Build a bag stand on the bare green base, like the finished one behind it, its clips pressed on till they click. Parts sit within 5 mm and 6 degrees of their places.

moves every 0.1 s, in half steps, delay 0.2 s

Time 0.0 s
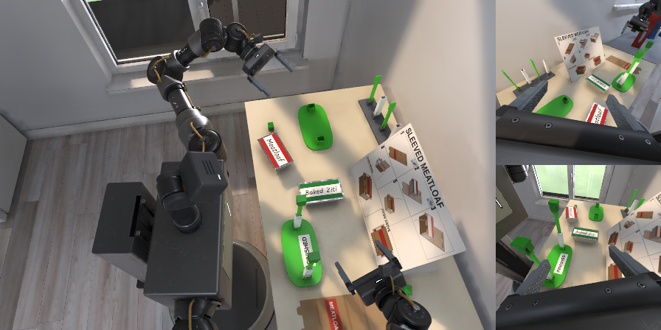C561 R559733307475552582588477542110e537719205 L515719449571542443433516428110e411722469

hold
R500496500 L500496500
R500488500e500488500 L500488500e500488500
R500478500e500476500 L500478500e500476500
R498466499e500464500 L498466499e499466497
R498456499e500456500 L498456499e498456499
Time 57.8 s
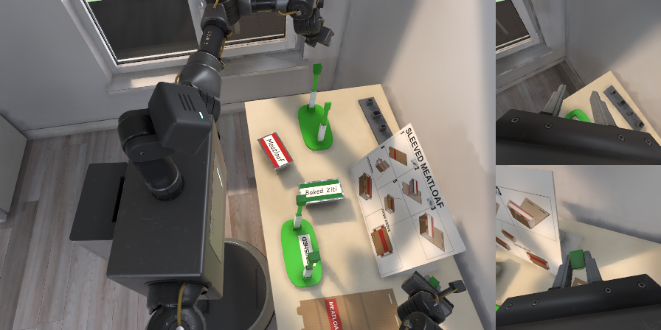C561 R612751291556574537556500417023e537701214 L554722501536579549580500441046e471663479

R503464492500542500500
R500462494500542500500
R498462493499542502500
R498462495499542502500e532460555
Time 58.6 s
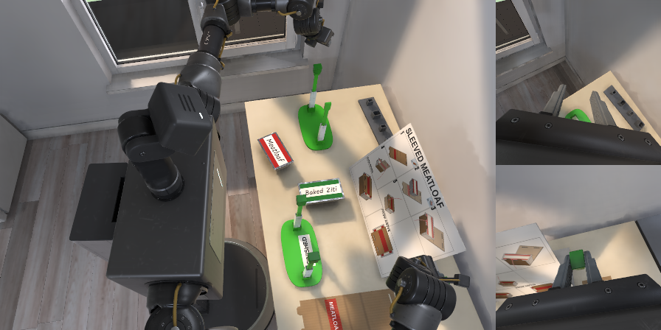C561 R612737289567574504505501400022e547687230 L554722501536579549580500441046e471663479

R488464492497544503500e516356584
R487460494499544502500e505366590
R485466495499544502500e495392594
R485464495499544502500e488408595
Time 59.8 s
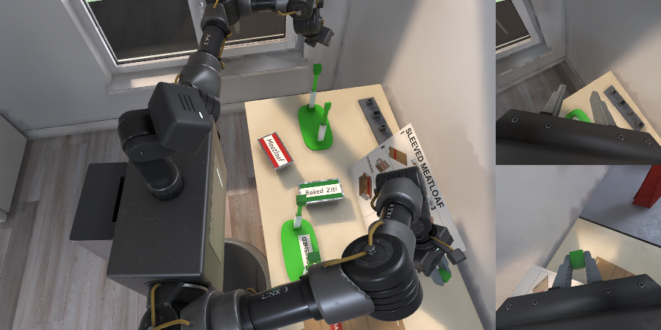C561 R602716289545574451426500433023e542638278 L554722501536579549580500441046e471663479

hold
R501500498
hold
B500500505
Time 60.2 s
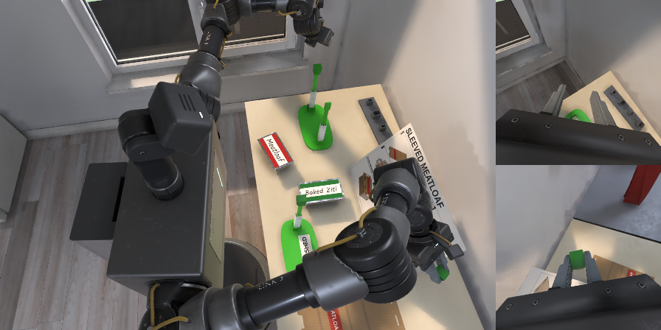C561 R602716288544575450425500434023e542637279 L555722501536579549580500441046e471663479

B500500514
B500500525
R499498504 L497500503 B500500535
L494500504 B500500545
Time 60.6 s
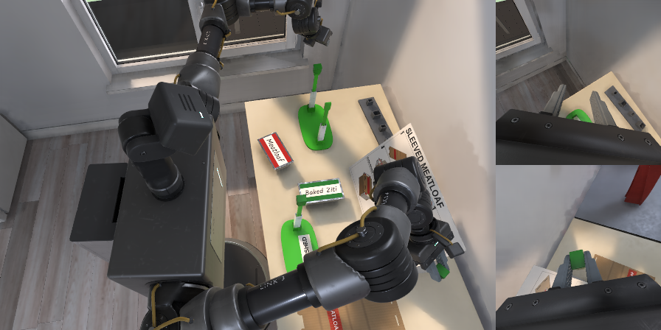C561 R603716292545575451427500432023e543637283 L550722503535579550582500443046e465663480

B500500554
B500500561
R499500502 L498500499 B500500569
B500500575
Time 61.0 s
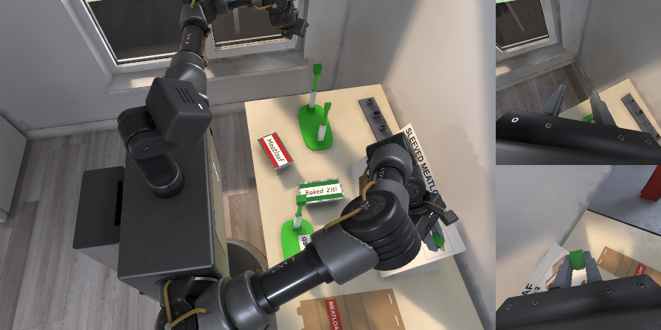C561 R605716319552575459438500422023e547638299 L520722519527579555590500456046e441664482

L496500501 B500500579
B500500581
B500500583
B500500585
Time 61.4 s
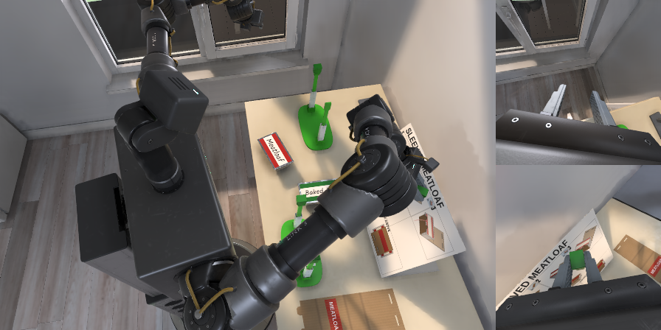C561 R602716351559575469454500411023e549638324 L479722531515579559597500474046e405664478

B500500585
B500500584
B500500580
B500500576
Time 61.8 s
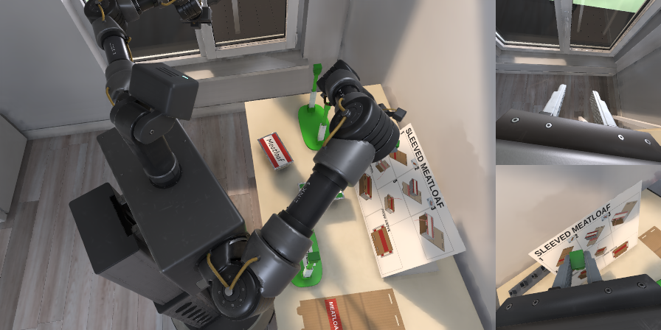C561 R590716390565575484477500403023e545638350 L427722535501579561600500498046e368664466

B500500569
B500500563
L503498499 B500500554
R503500497 L504498499 B500500546
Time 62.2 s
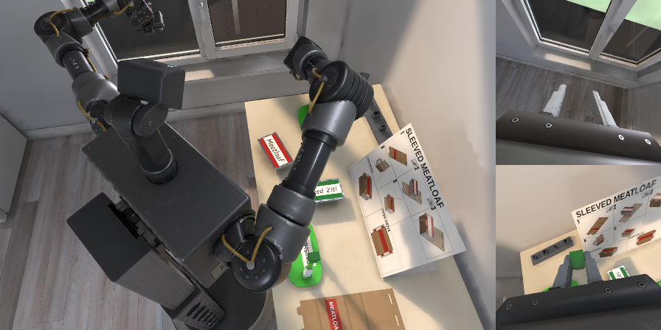C561 R572716420567574499498500400023e537638371 L382722528488579560598500519046e340664448

L504498499 B500500536
R503500497 L504498499 B500500526
L504498499 B500500515
R505500498 L506498500
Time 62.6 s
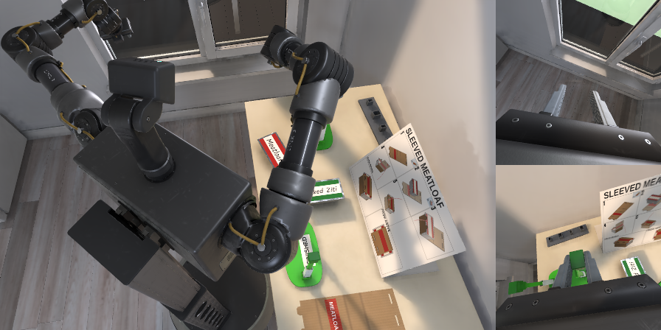C561 R557716436566574507511500401023e531638382 L356722519480579558595500532046e326664437

hold
hold
hold
hold
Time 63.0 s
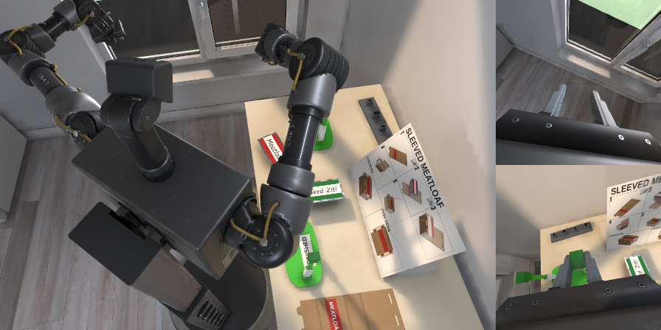C561 R557716437566575508512500401023e530637382 L354722518480579558594500533046e326664436

R498510499
R498526499e494510506
R499544502500498500500e488516511
R499550502501498498500e487522513
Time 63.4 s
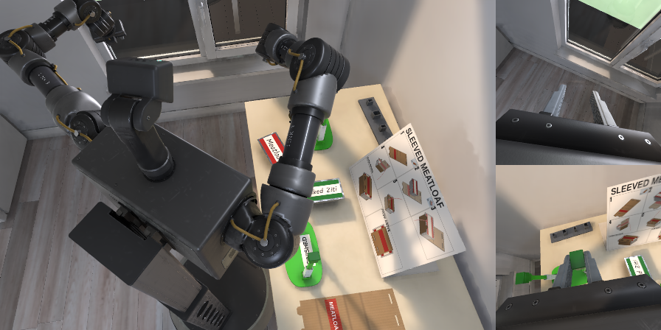C561 R557717437566575508512500401023e530639383 L354722518480579558594500533046e326664436

R497544501
R497530501
R498514499
hold
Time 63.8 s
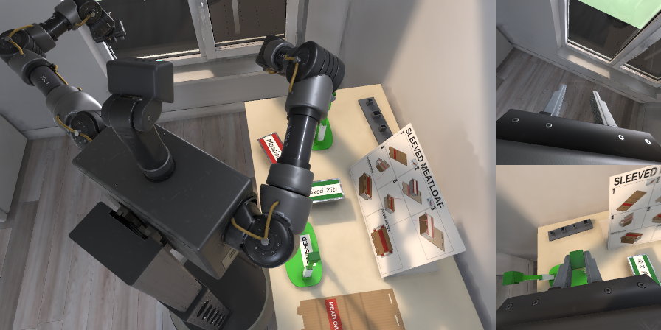C561 R556727438567574509513500401023e528643385 L355722518480579558594500533046e326664436

R501500498
R500500500
hold
R500504500
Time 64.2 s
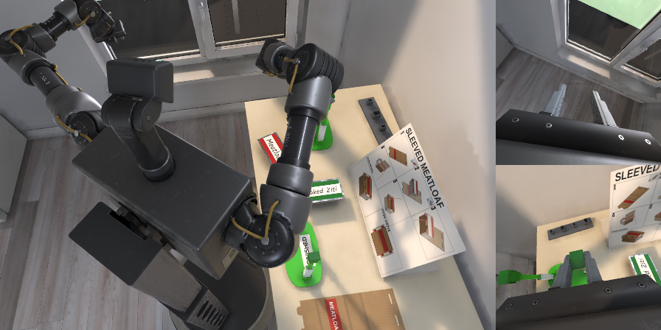C561 R556727438567574509513500401023e529643385 L355722518480579558594500533046e326664436

R500510500
R500520500
R500526500
R503528499
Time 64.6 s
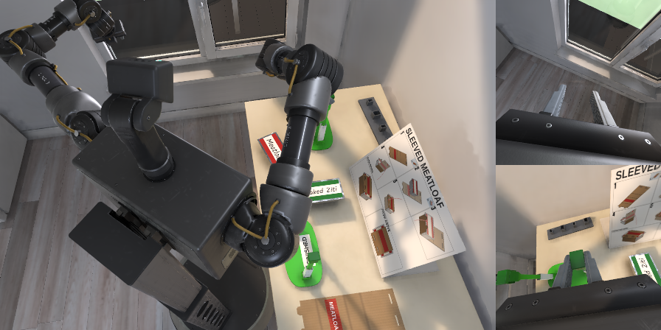C561 R556730438567574509513500401023e528645386 L355722518480579558594500533046e326664436

R503530499
R502530501501498503500
R500530500
R500526500
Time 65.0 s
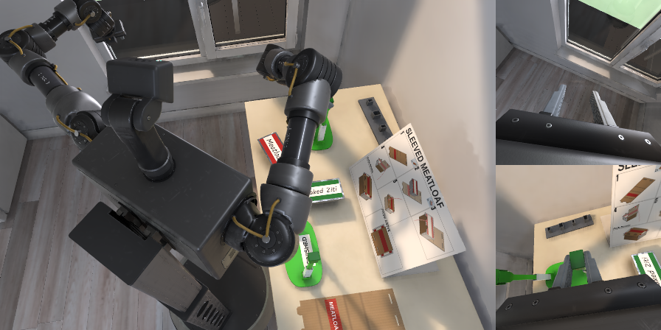C561 R557736438566574509513500401023e529649387 L355722518480579558594500533046e326664436

R498528499499500504500
R499528502
hold
R501520503
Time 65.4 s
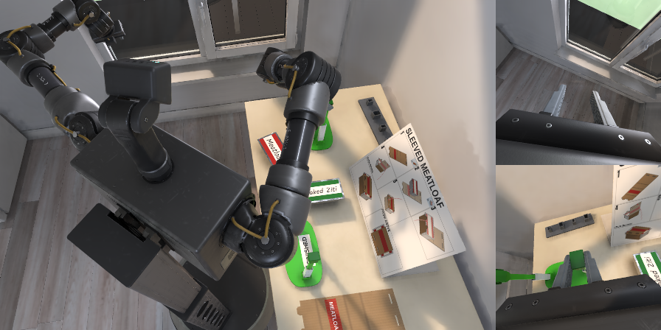C561 R556736438567574510513501401023e529651387 L354722517480579558594500533046e326664436

R502504501499500504500
R503496499499500502500
R502492501
R500490500
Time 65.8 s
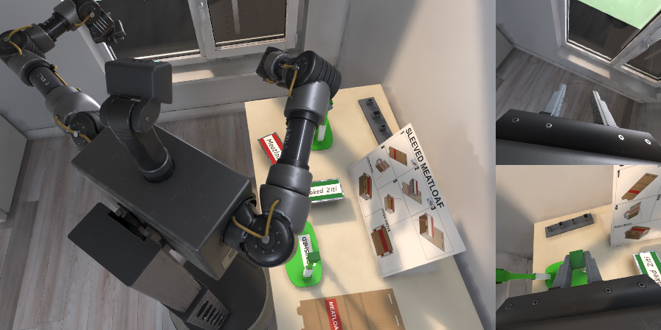C561 R556736438567574509513500401023e529650387 L355722518480579558594500533046e326664436

hold
R499496497
hold
hold
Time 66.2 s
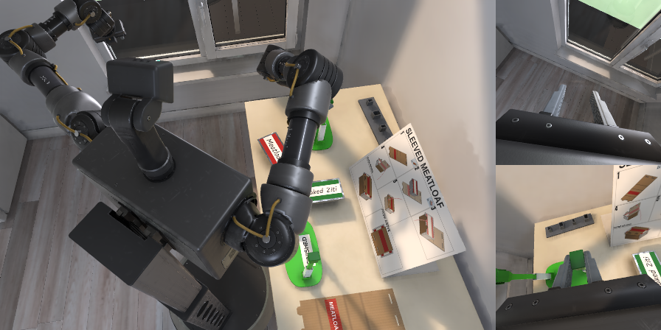C561 R556735438566574509513501401023e529649386 L354722518480579558594500533046e326664436

R502506501
R500512500
hold
R501504498
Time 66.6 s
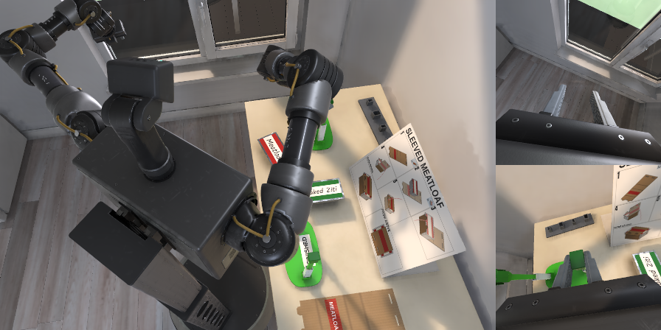C561 R556736438566574509513500401023e529650387 L355722518480579558594500533046e326664436

hold
hold
hold
R500502500500500500521
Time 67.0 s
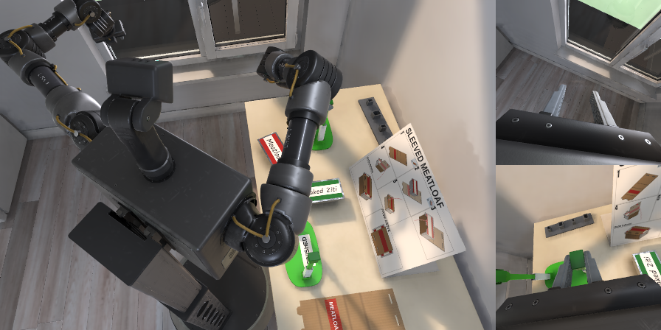C561 R556736438567574509513501401023e529650387 L355722518480579558594500533046e326664436

hold
hold
hold
hold
hold
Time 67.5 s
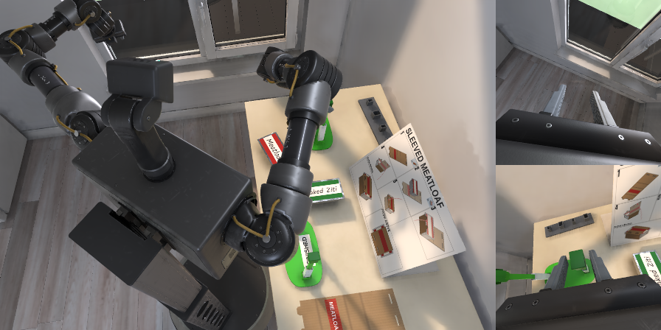C561 R556736438567574509513501401044e529650387 L355722518480579558594500533046e326664436

R496492499
R488478498
R475456498
R461432495e465438490
R453416495e452422486
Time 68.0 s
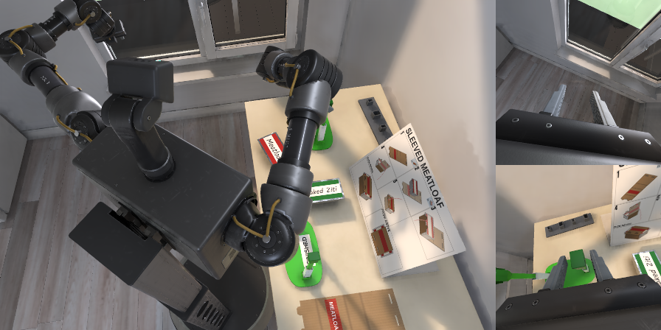C561 R554732437567574509513501401044e528647386 L355722518480579558594500533046e326664436

R454416493e455428484
R462434493e467450486
R474454495e468458487
R488474498e474472491
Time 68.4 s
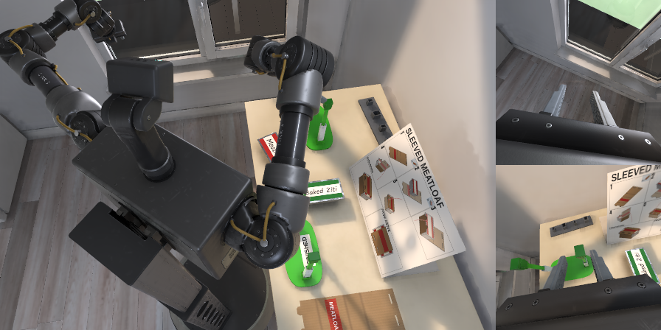C561 R546718436567574510513501401044e520633383 L354722518480579558594500533046e326663436

hold
hold
hold
hold
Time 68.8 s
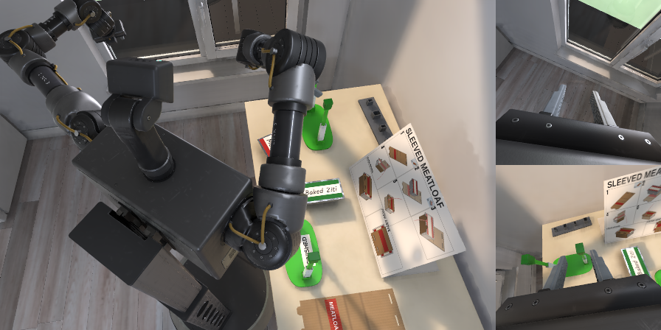C561 R544713436567574509513501401044e517630382 L355722518480579558594500533046e326664436

hold
hold
hold
hold
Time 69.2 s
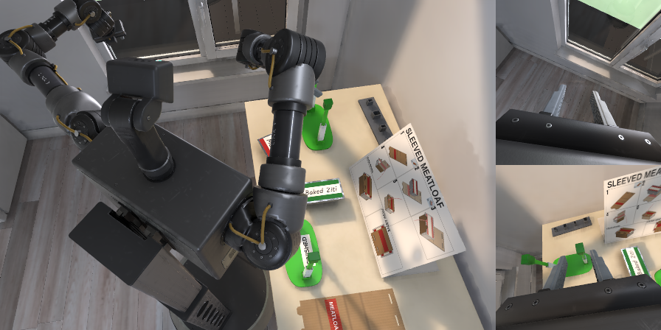C561 R544714436567574509513501401044e517630382 L355722518480579558594500533046e326664436

hold
hold
hold
hold
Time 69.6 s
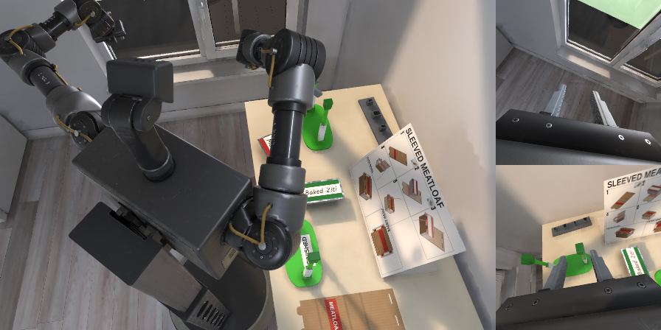C561 R544714436567574509513501401044e517630382 L355722518480579558594500533046e326664436

done
